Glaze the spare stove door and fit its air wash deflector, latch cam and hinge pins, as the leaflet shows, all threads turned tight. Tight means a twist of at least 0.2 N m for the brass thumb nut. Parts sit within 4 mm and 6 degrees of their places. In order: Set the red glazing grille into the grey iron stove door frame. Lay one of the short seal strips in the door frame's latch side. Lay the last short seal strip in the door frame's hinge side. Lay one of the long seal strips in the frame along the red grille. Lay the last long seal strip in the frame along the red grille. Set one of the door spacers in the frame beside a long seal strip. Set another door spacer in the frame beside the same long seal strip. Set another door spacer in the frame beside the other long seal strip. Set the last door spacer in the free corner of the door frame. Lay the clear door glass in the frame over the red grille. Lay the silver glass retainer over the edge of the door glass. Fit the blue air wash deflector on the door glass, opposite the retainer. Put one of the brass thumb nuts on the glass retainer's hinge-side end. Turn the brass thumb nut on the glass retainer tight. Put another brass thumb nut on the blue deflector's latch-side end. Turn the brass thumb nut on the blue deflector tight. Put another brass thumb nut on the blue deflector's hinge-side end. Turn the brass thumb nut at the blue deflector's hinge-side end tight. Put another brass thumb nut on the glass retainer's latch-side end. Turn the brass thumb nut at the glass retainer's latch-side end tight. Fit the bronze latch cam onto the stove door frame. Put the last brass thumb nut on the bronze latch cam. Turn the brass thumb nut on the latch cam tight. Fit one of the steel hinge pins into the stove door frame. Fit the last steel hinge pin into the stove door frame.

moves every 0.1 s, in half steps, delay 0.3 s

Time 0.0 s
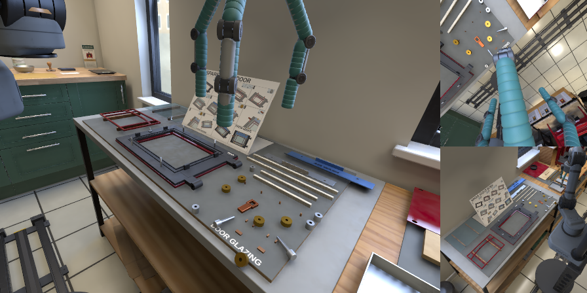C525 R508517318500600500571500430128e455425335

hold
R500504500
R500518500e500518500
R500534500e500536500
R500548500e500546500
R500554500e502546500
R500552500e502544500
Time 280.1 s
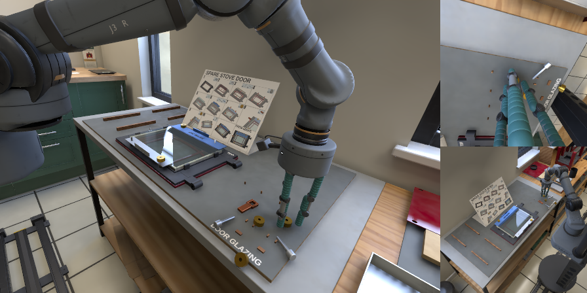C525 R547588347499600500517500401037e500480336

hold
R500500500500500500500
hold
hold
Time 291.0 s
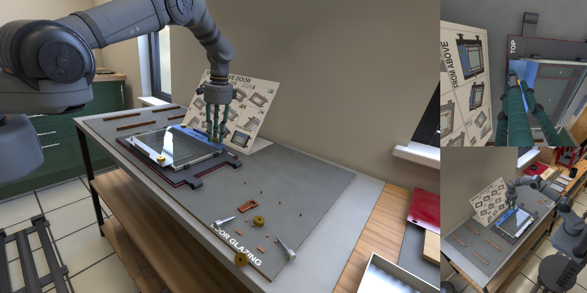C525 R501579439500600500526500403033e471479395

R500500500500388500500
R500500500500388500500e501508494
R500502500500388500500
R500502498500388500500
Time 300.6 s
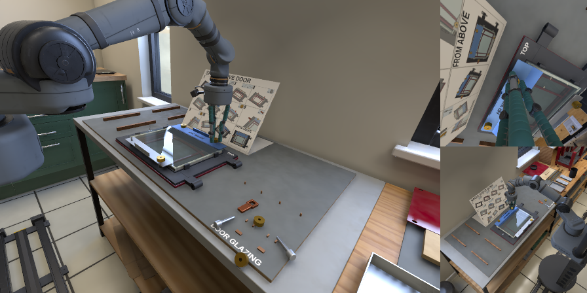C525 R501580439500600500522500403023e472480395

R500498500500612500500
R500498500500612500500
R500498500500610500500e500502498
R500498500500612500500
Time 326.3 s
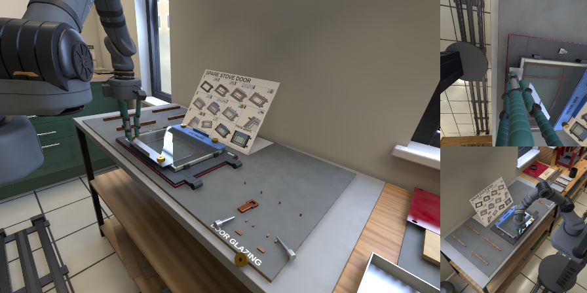C525 R424579431500600500492500600023e429461393

R502500500500604500500
R502500500500604500500
R502500500500606500500
R502500500500606498500
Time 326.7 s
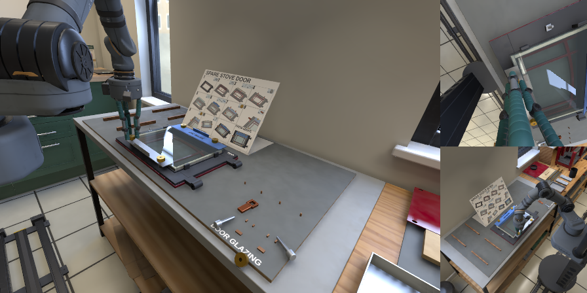C525 R424579431500600500557500582023e429461392

R502500500500604498500e500506496
R502500500500604500500
R502500500502606500500
R502500502500606500500
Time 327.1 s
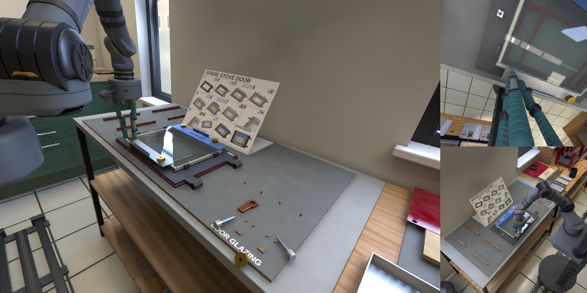C525 R424579431500600499598500519023e429461392

R502500502500604500500
R502500502500604500500
R504500502500604500500
R504500500500604498500e503508488
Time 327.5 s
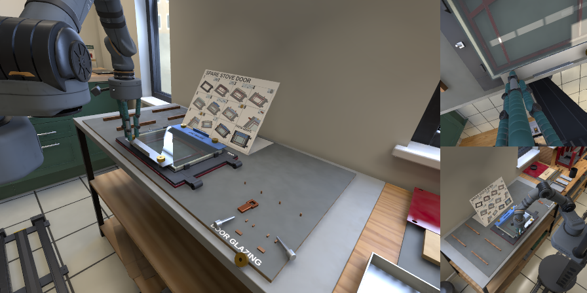C525 R424579431500600499583500445023e429462392

R504500500500604498500
R504500500502606500500
R504500500500606500500
R504500500500606500500
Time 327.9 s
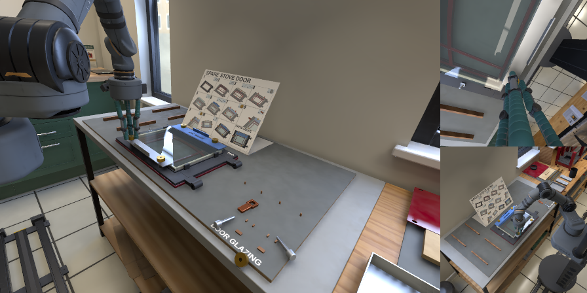C525 R424579431499600499522500402023e430463390

R504500500500606498500
R504500500500604498500
R504500500500604500500
R504500500500606500500
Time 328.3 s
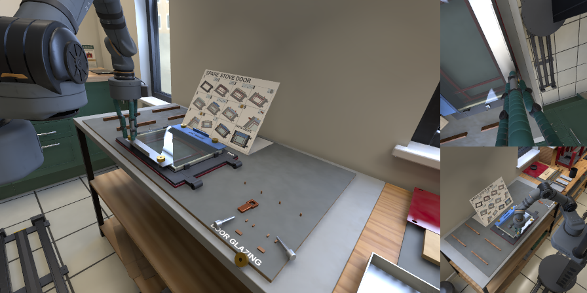C525 R424579431499600500447500415023e430464389

R504500500500592500510
R504500500500518500509
R504500498500436498500
R500500500500394500500
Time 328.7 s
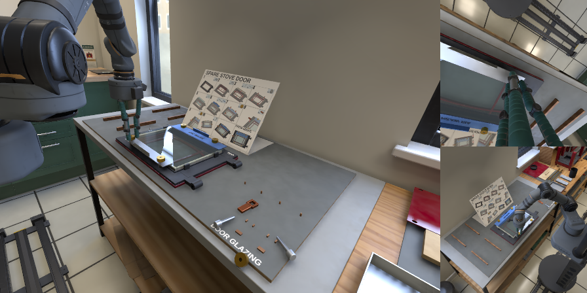C525 R424579431499600501404500472024e430464389

R498502500500388500500
R498502500500388500500
R500500500500388498500e498502502
R500500500500388500500
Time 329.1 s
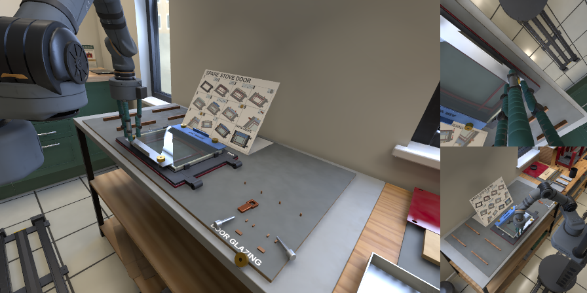C525 R425579431499600500438500421033e430463390

R500500500500390500500
R500500500500388500500
R500500500500390500500
R500500500500388500500
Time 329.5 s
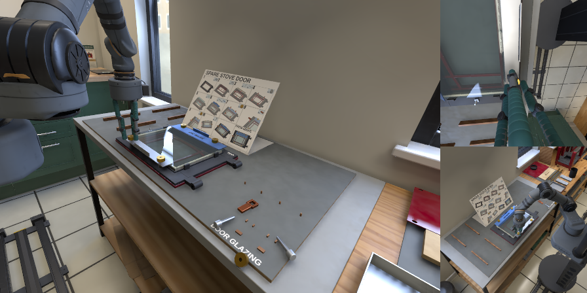C525 R425579431500600500517500401033e430463390

R500500500500388500500
R500500500500388500500
R500500500500388500500
R500502500500390498500
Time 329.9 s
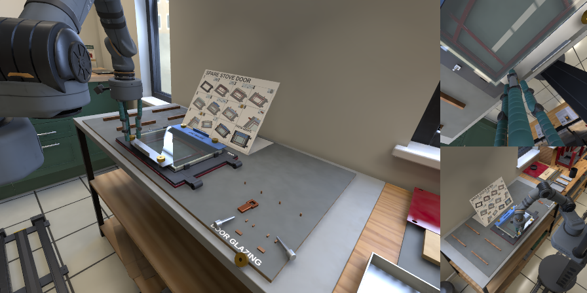C525 R424579431500600500584500445033e429462391

R500502500500390498500
R500500502500388500500e500500502
R500500500498388500500
R502500500500388500500
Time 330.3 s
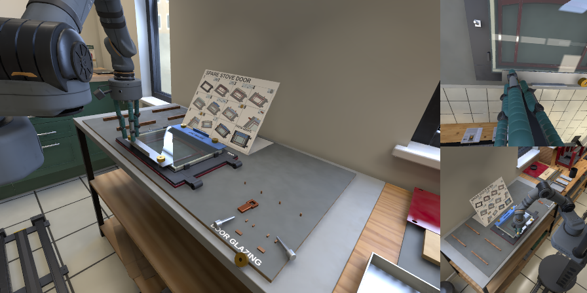C525 R424579431500600500597500525033e429461392

R500500500500388500500
R500500500500388498500
R500500500500388498500
R500500500500388500500e502502496
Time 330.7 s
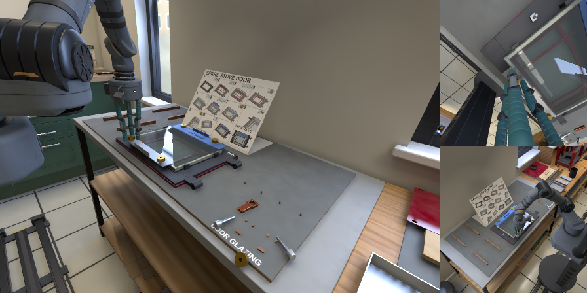C525 R425579431500600500547500588033e429461393

R500502500500390500500
R500500500500390500500
R500500500500388500500
R500500500500388500500
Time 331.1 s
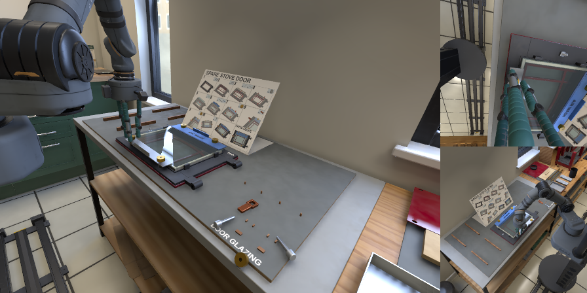C525 R425579431500600501467500594033e429461393

R500502500500396498500
R500500500500436498500
R500500500500478500500
hold
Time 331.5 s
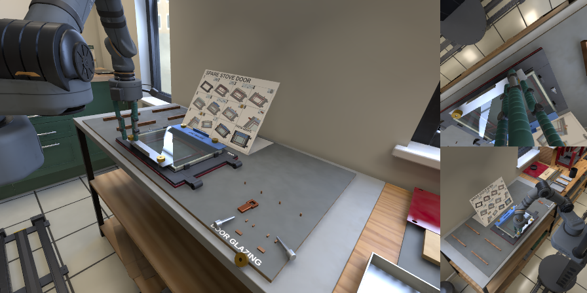C525 R425579431500600501408500540032e429460393

R500500500500500500500
R500500500500508500484
R498500500500546500500
R500500500498588500500
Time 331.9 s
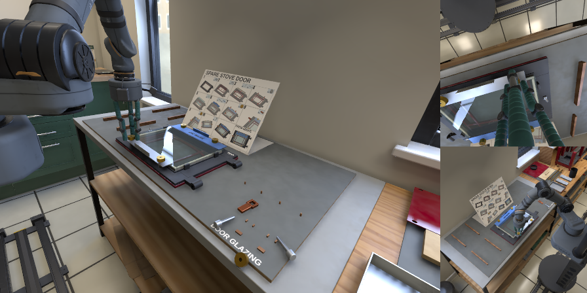C525 R425579431500600501405500531033e429460393

R500500502498608500500
R502500500500612500500
R502500500500612500500e503504492
R502500500500612500500
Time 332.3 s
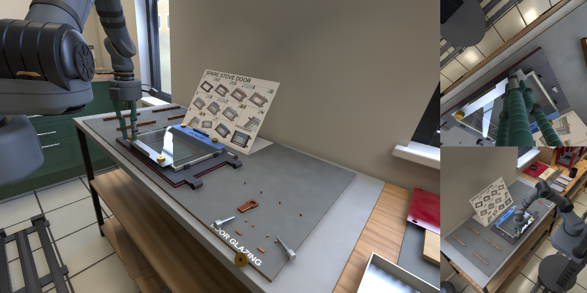C525 R424579431500600500434500575024e429460394

R500500500500612500490
R500500500500612500500
R500500500500612500500
R500500500500610500500
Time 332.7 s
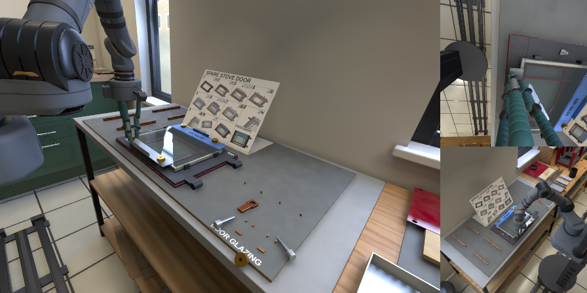C525 R424579431500600500511500599024e429461393

R500500500500610500500
R500500500500612500500
R500500500500612500500e501504494
R502500502500612500500
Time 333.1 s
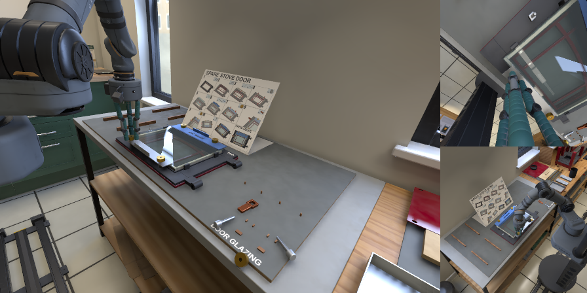C525 R424580431500600500581500559023e429461393

R502500502500612500500
R502500502500610500500
R502500502500612500500
R502500502500612500500
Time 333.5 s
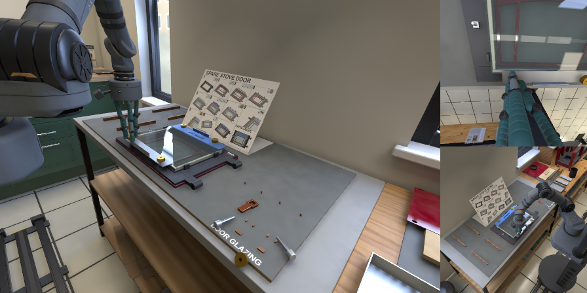C525 R424580431500600500598500480023e429462392

R502500502500612500500e503508492
R502500502500610500500
R502500502500612500500
R504500502500610500500
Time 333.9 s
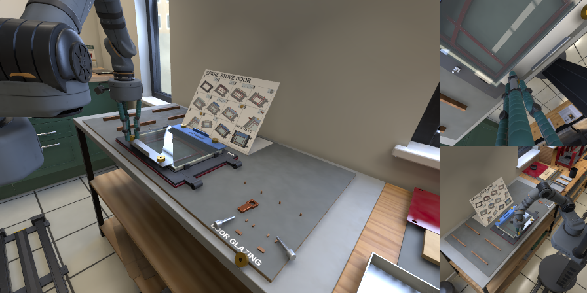C525 R424580431500600500552500414023e429463391

R504500502500612500500
R504500500500612500500
R504500500500612500500
R504500500500610500500
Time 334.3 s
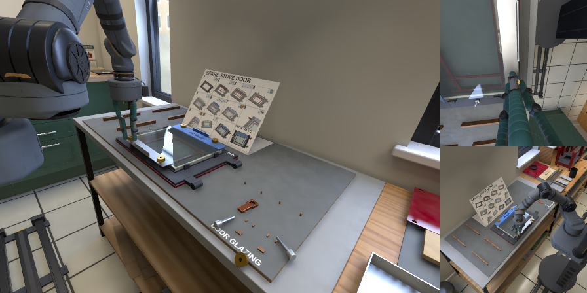C525 R424580431500600500472500404023e429463391

R504500500500612500500
R504500500500598500510
R504500500500520500509
R502500500500436500500
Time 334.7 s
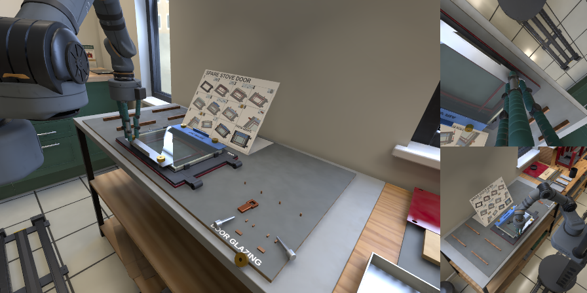C525 R424580431500600500410500456023e429464390

R500500500500396500500
R500500500500388500500
R500500498500388500500
R500500500500388500500
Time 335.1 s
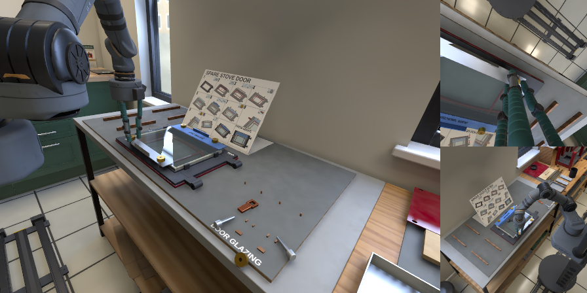C525 R425580431500600500423500436032e430463390

R500500500500388498500e500506496
R500500500500390498500
R500500500500388500500
R500502500500388502500
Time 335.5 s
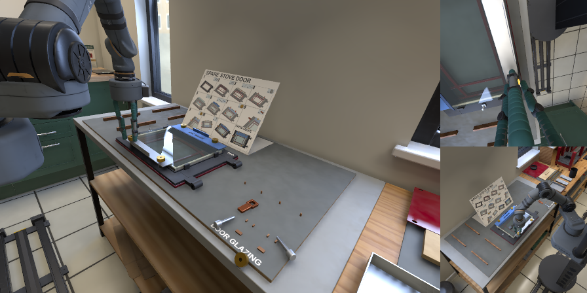C525 R425580431500600500496500400032e429463391

R498502502500388500500
R500498500500388500500
R500498498500388500500
R500500500500388500500
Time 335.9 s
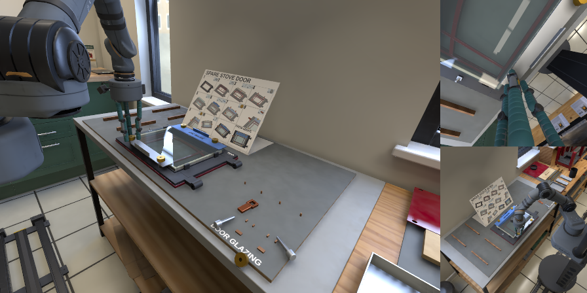C525 R424580431500600500571500430033e429463391

R500500502500390500500
R500500500498390500500
R500500500500390498500
R500500500500388498500e498500496
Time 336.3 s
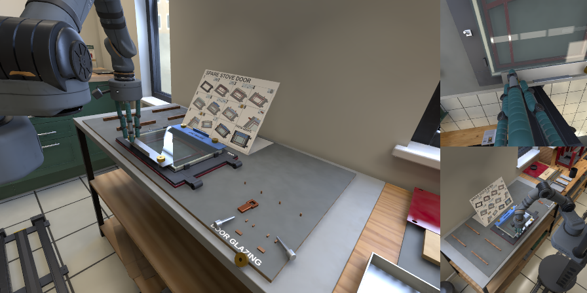C525 R424580431500600501600500505032e429462392

R500500500500388500500
R500500498500388500500
R500500500500390500500
R500500500500388500500
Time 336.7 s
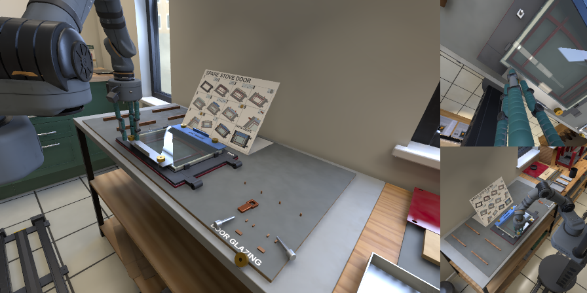C525 R424580431500600500564500577033e429462392

R500500502500388500500
R500500500500388498500
R500500500500388498500
R500500500500388500500
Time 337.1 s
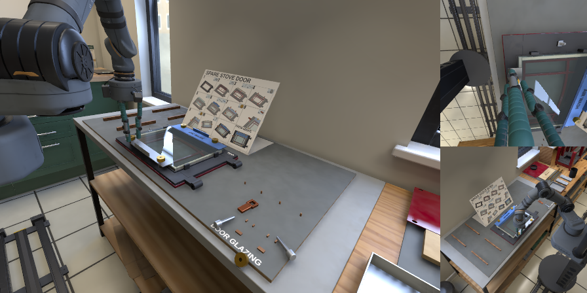C525 R424580431499600500486500599032e429461393

R500500500500390500500
R500500500500396500500
R500500500500434498500
hold
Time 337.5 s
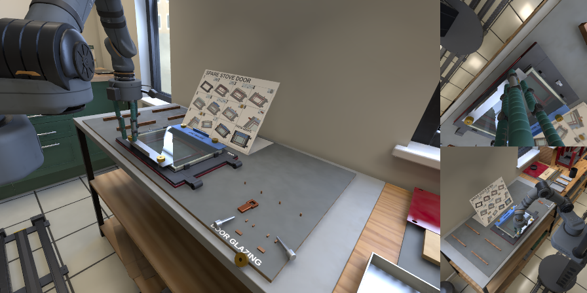C525 R424580431500600500418499557032e429460394

hold
hold
R500500500500546502484e504506498
R500500500500592502500
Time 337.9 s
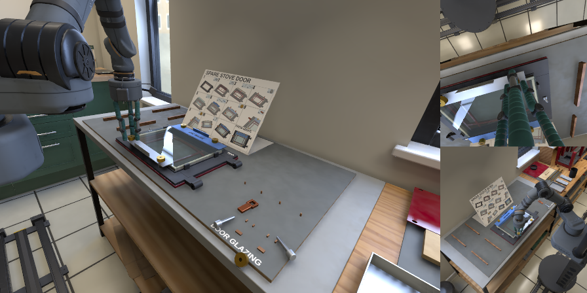C525 R424580431500600500405500530033e428460394

R500500498500610500500
R500500498498612500500
R502500500498612500500
R502500500500612500500e502504496
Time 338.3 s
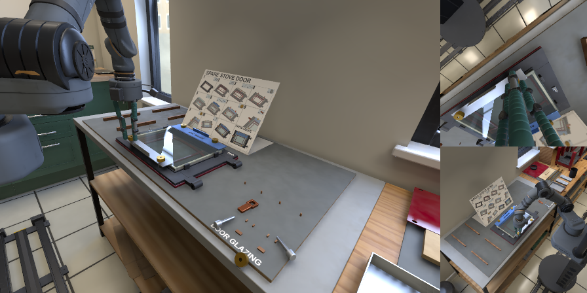C525 R424580431500600500433500575024e429460394

R502500502500610500500
R502500502500612500490
R502500502500612500500
R502500502500612500500
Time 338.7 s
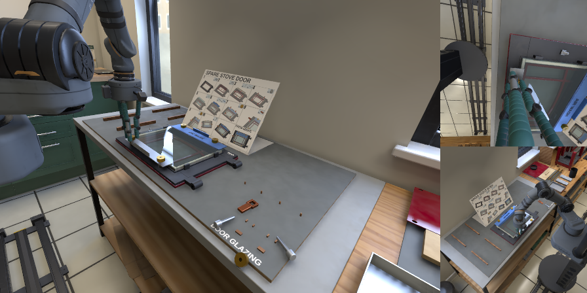C525 R424580431500600500510500599023e429461393

R502500502500612500500e503508492
R502500502500610500500
R504500502502610500500
R504500502502612500500
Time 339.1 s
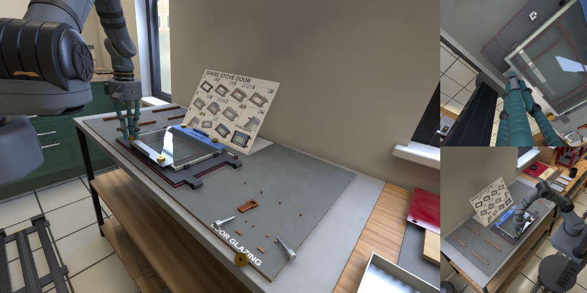C525 R424580431500600500581500559023e429462393

R504500500500612500500
R504500500500610500500
R504500500500612500500
R504500500500612500500
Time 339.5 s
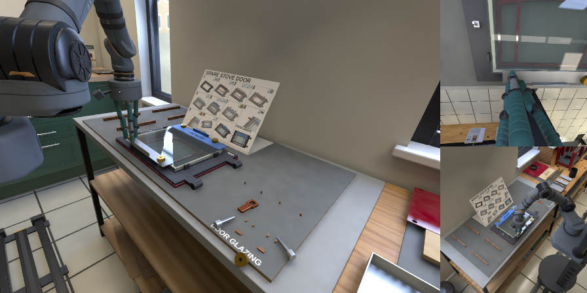C525 R424580431500600500598500481023e429462392

R504500500500610500500
R504500500500610500500
R504500500500612500500
R504500500500612500500e503508494
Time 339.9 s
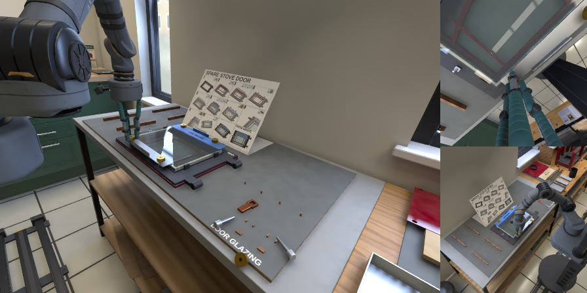C525 R424580431500600500552500415023e429462392

R504500498500612500500
R504500498500612500500
R502500498500612500500
R502500498500612500500
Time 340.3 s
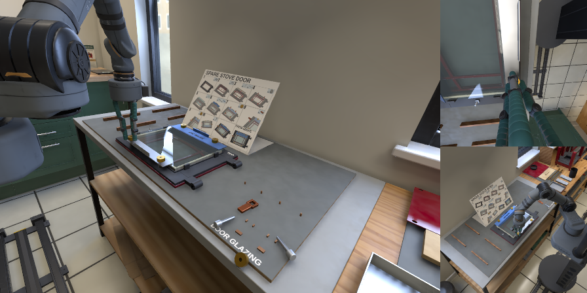C525 R424580431500600500472500404023e429464391

R502500498500612500500
R502500498500596500510
R502500500500520500509e500504496
R502500500500438500500
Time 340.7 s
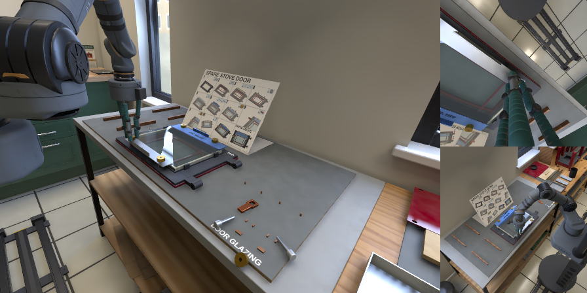C525 R424580431500600500411500455023e429464390

R500500500500396500500
R500500500500388500500
R500502500500388500500
R500500500500388500500
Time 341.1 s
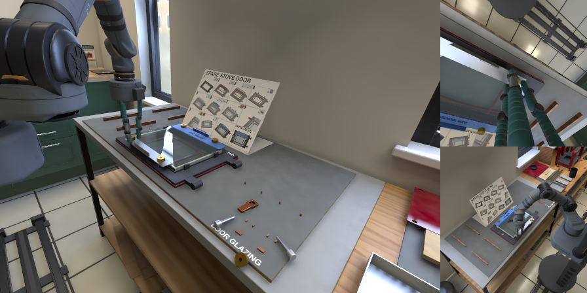C525 R425580431500600500424500435032e430464390

R500500500500388500500
R500500500500388500500
R500500500500390498500
R500500500500388498500
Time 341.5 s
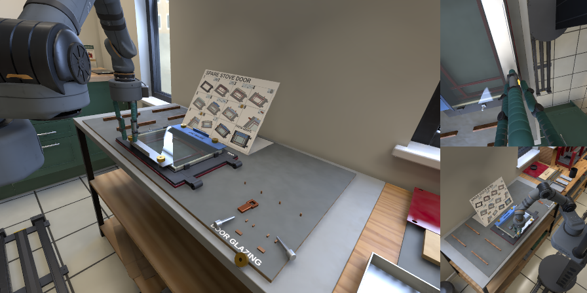C525 R425580431500600500497500400032e429463391

R500500500500388500500e502502498
R500500500498388500500
R500500500500388500500
R498500502500388500500
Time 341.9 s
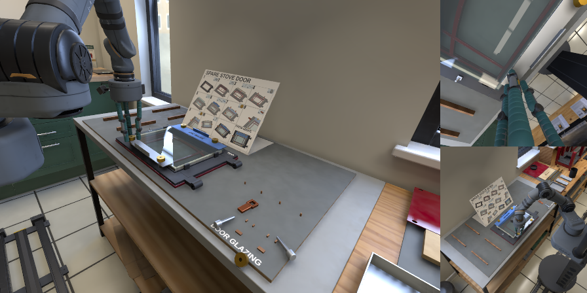C525 R424580431500600500572500430032e429462391

R500500500500390500500
R500500498498390500500
R500500500500390500500
R500500500500388500500
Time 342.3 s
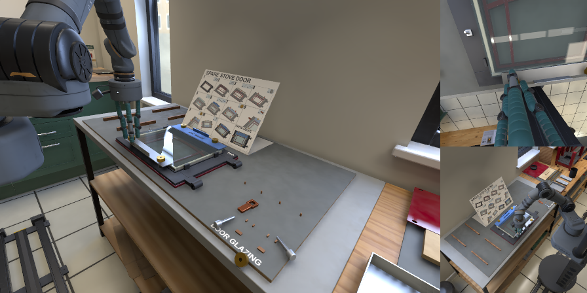C525 R424580431500600501600500506032e429462392

R500500500500388500500
R500500500500388500500
R500500500500388498500
R500500500500388498500
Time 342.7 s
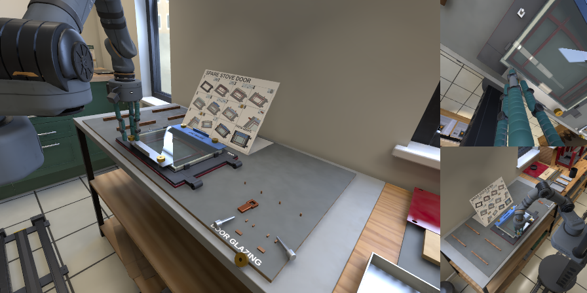C525 R424580431499600500563500577032e429461393

R500500500500390500500e502504498
R500500500500388500500
R500500500500388500500
R500500500500388500500
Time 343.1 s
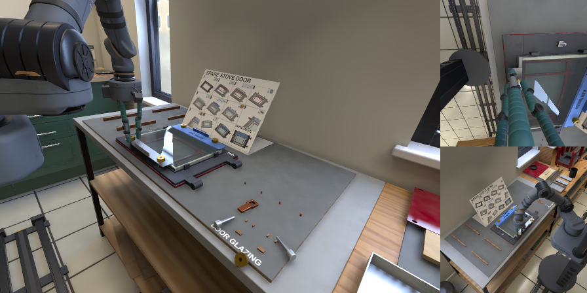C525 R424580431500600500486500599032e429461393

R500500502500388500500
R500500500500396500500
R500500498500434498500
hold
